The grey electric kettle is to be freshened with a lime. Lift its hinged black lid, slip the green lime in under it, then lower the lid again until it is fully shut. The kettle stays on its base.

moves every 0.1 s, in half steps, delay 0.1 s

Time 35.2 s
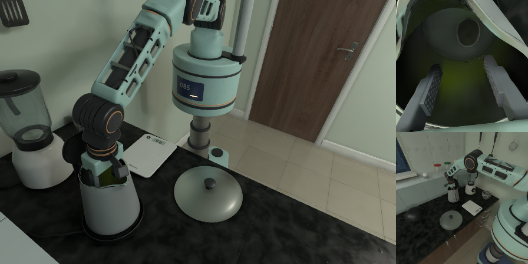C537 R448625352488599507452500412053e491518422

R518358492
R516354493
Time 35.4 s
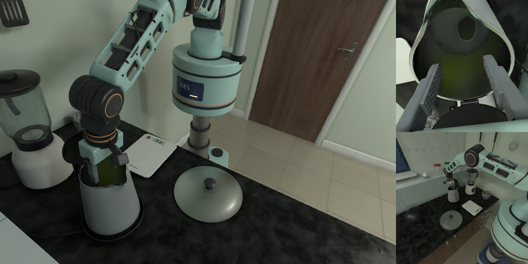C537 R450614351488599506452500412053e492511424

R510356497499500497500
R500362504495500491500
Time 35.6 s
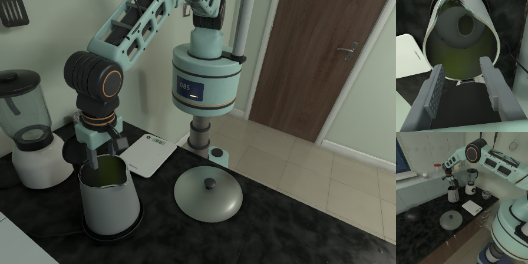C537 R451602350488599506452500412044e493505426

R477386521489500478500
R447416535485500468500
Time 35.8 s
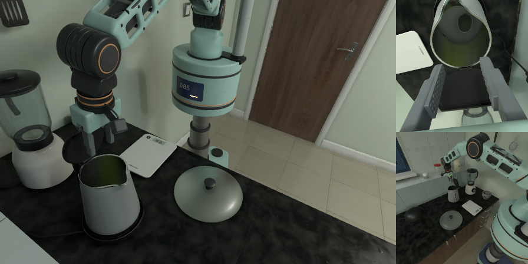C537 R452590350489599505452499412044e494499428

R420454544480502460500
R411478546477502456500
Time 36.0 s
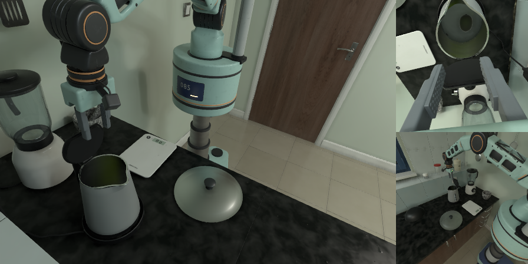C537 R449582352497600501452500412044e489493432

R415498546477500456500
R424512541478500459500
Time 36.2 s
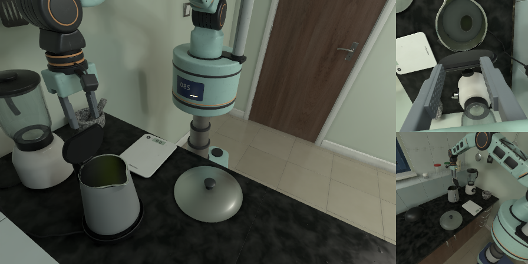C537 R444580355506600497452500413044e481491437

R443524529483500467500
R467530517487500478500
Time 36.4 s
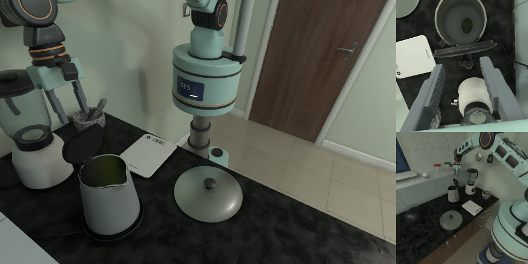C537 R435581360521597489452500412044e471491441

R486526507
hold
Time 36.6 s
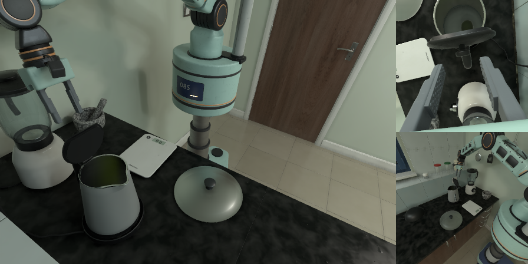C537 R431583362528595485452500413044e465494443

hold
hold
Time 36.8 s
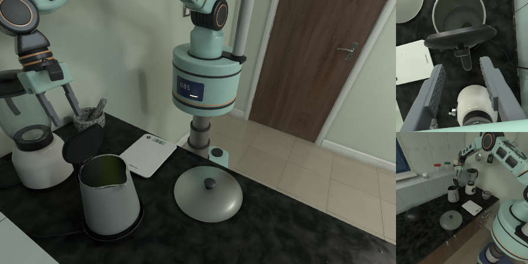C537 R431585362530594484452500412044e464495444

R503498503
hold
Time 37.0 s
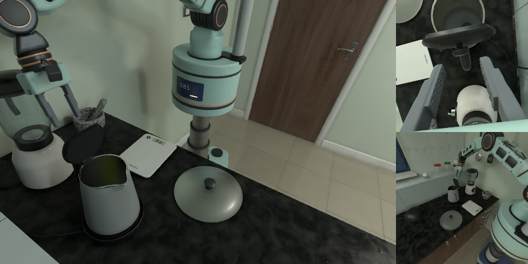C537 R430585361530594484452500412044e463495443

R504496506
R504500500
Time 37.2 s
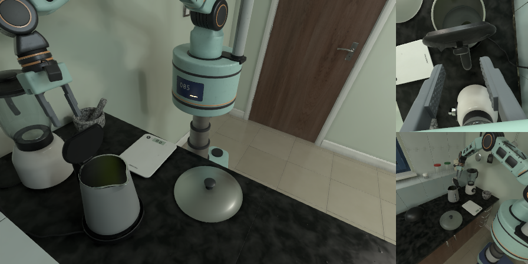C537 R430585362530594483451500413044e463495444

R506508496
R509518493
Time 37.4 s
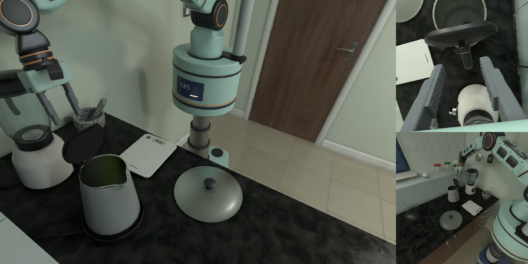C537 R430585363530594483451500413044e464494444

R514532493
R519548490
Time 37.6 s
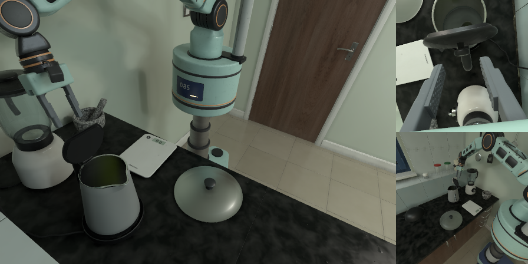C537 R431586362530594484452500412044e464495444

R516556491
R513550494e494520493
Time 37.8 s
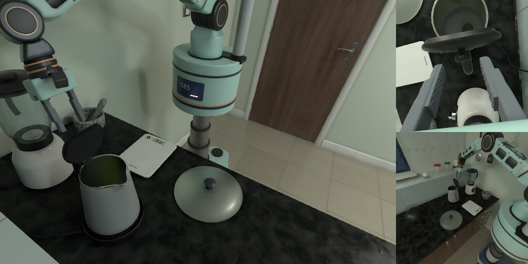C537 R433589361530594484452500412044e464497442

R510534497
R505520498
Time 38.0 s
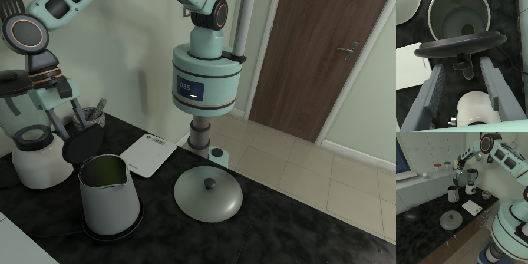C537 R434593360530594484452500412044e464499441

hold
hold
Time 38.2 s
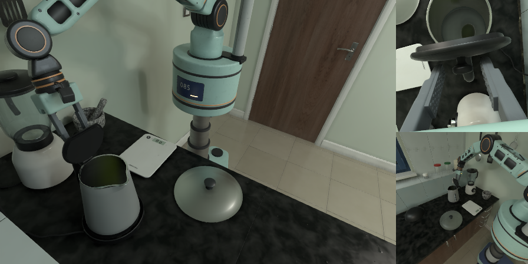C537 R435596360530594484452500412044e463500441

hold
R502500501500500500474
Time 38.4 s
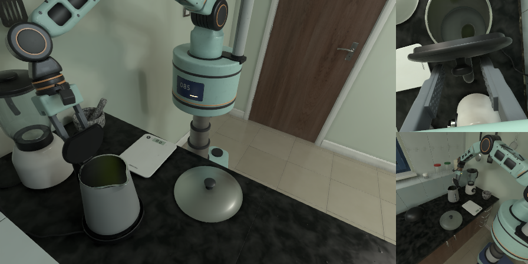C537 R435597360530594484452500412044e463500441

hold
hold
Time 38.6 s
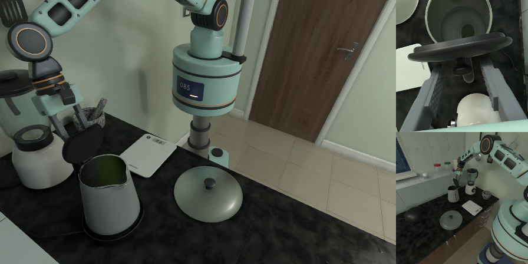C537 R435597360530594484452500413044e463500441

hold
hold
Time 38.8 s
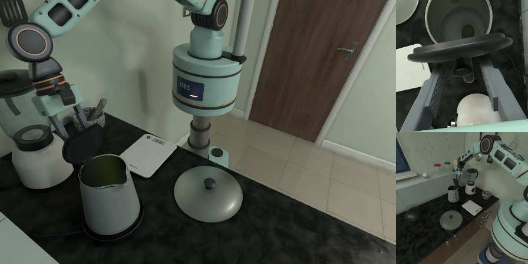C537 R435597360530594484452500413038e463500441

hold
hold
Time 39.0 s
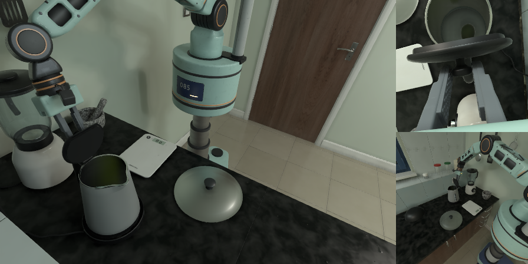C537 R435597360530594484452500413023e463500441

R499498502500500500494
hold
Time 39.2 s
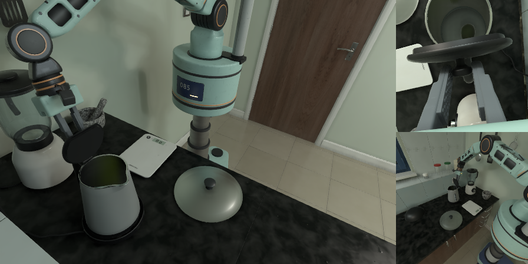C537 R435597360530594484452500413023e463500441

hold
R505498498501500503500
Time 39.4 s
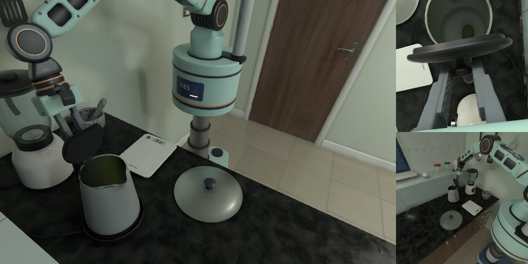C537 R435597360530594484452500413023e463500441

R514496493502500505500
R527498485504500510500
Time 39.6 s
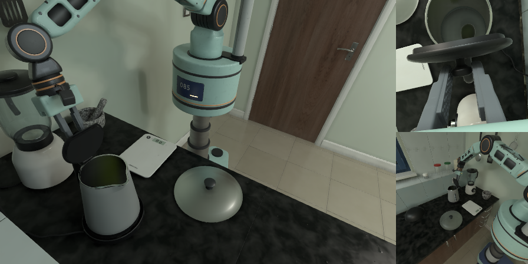C537 R435597360530594484452500413023e463500441

R544502477509500516500
R554510472511500522500
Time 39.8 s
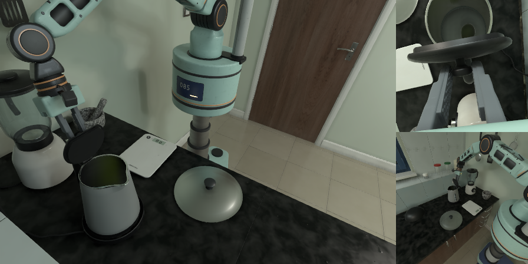C537 R436597359528595485451500413023e465500440

R558520469512500524500
R554530472512500524500
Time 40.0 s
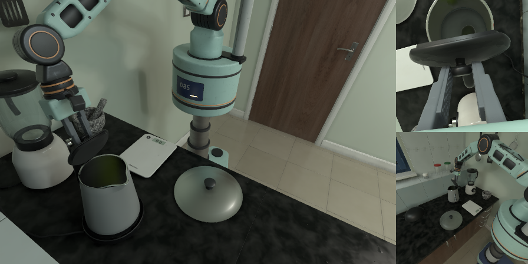C537 R439597357524596487451500413023e470499437

R549540474513500522500
R542544480513500522500
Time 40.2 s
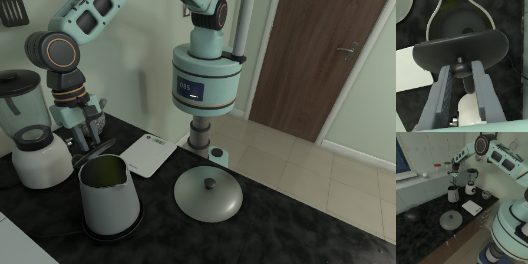C537 R445600354516598491451500413023e476500434

R535548484511500522500
R526544489510500519500
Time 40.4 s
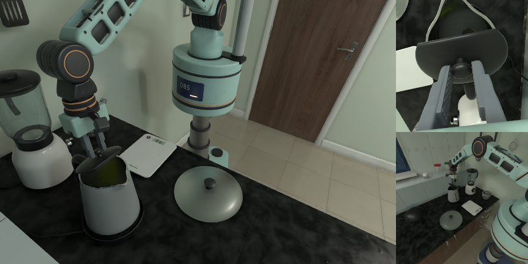C537 R449604352509599495451500413023e481502431

R518538492507500514500
R512526496505500509500
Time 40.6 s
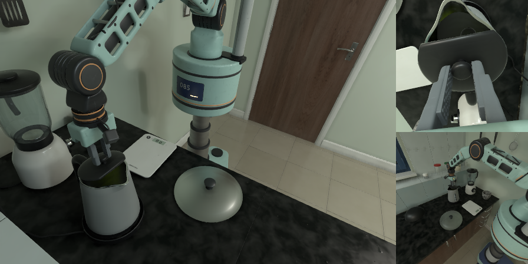C537 R450607351505600497451500413023e485505428

R507514499
R504504501501500503521
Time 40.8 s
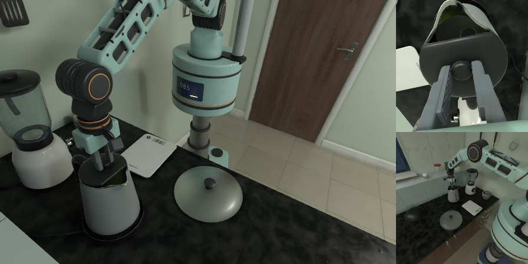C537 R452611350500600500451500413023e487507426

R504500501500500500500
R502498501
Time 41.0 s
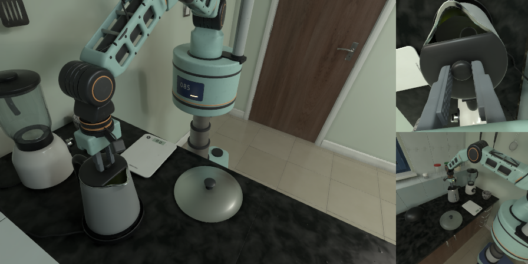C537 R452611350499600500451500413023e488508426

R504496500
hold
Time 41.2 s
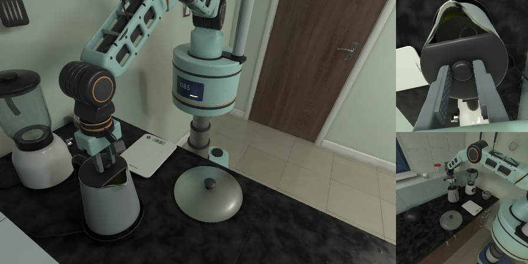C537 R452611350499600500451500413035e488508426

hold
R499500502
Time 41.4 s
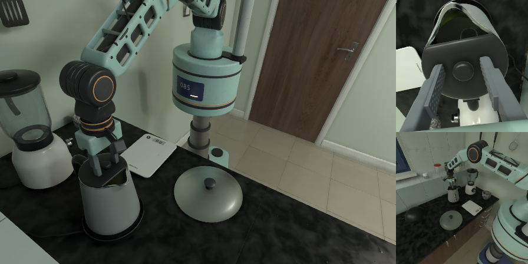C537 R452611350499600500451500413044e488508426

hold
hold
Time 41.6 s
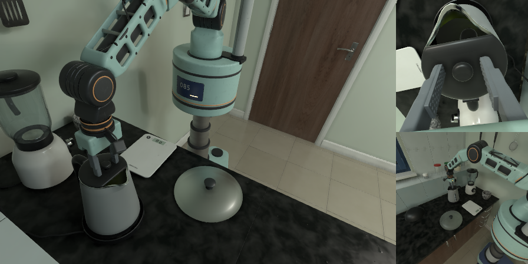C537 R452611350499600500451500413044e488508426

hold
R500498500
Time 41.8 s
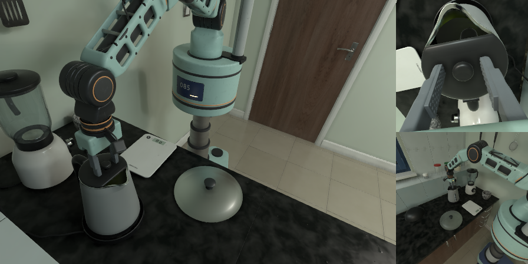C537 R452611350499600500451500413044e488508426

hold
hold
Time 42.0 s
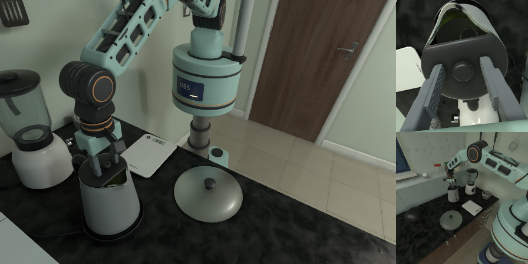C537 R452611350499600500451500413044e488508426

hold
hold
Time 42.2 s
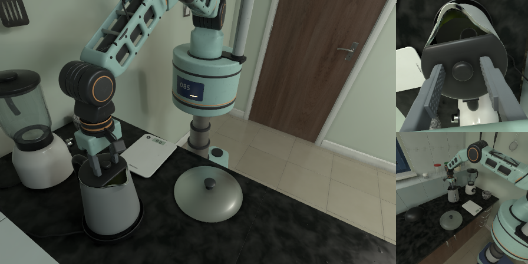C537 R452611350499600500451500413044e488508426

hold
hold
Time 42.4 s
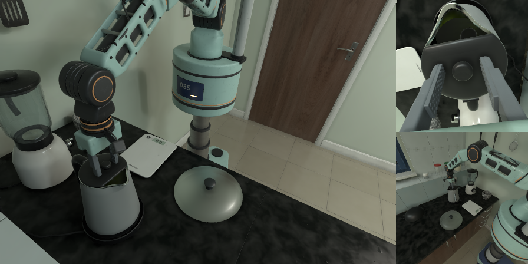C537 R452611350499600500451500413044e488508426

hold
R500488500
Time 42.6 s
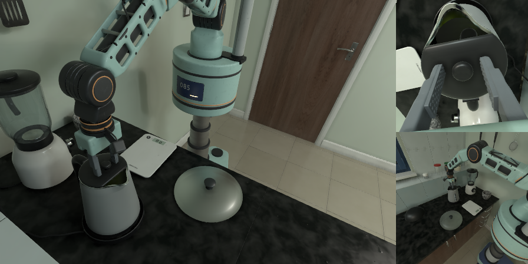C537 R452611350499600500451500413044e488508426

R502472501
R504444501
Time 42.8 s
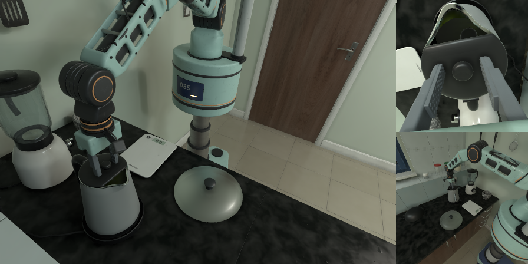C537 R452611350499600500451500413044e488508426

R508422507500500500536
R520406519
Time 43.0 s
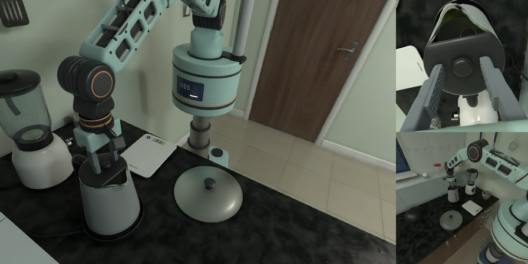C537 R452607350499600500451500413044e489505427

R535402531
R546408542
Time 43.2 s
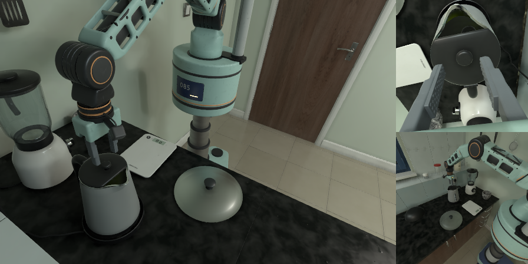C537 R453602350499600500451500413044e490500429

R551420544
R545440539
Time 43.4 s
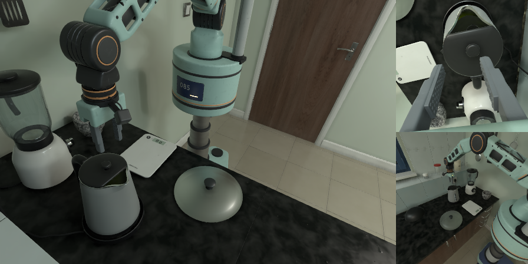C537 R457592354499600500451499413044e493492432

R533458530
R519476518
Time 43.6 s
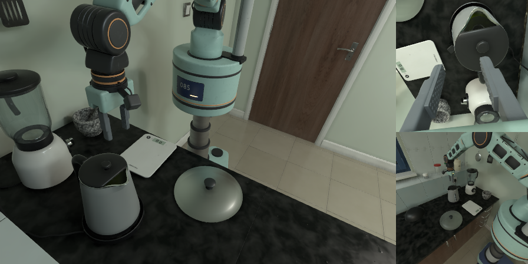C537 R461586357499600500451499413044e496486435

hold
R503496503
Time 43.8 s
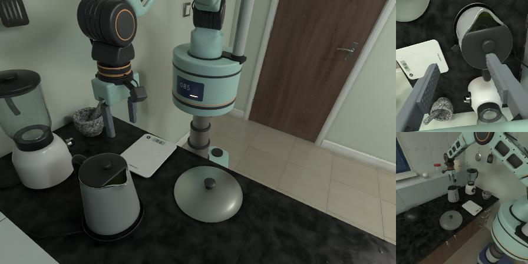C537 R463584359499600500451500413073e497483437

hold
hold
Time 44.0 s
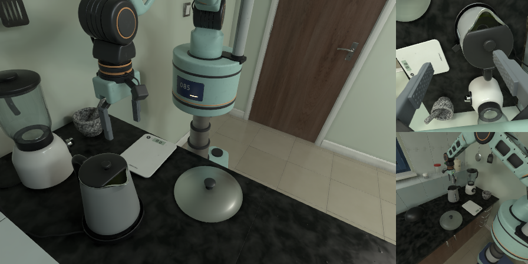C537 R463584360499600500451500413080e498482437

hold
hold
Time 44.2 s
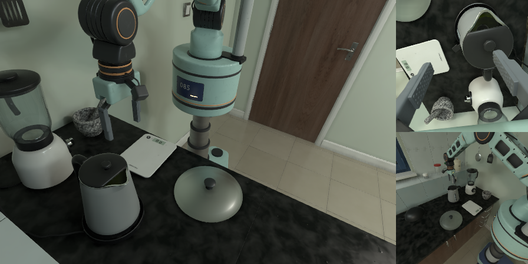C537 R463584360499600500451500413080e498482437

hold
hold
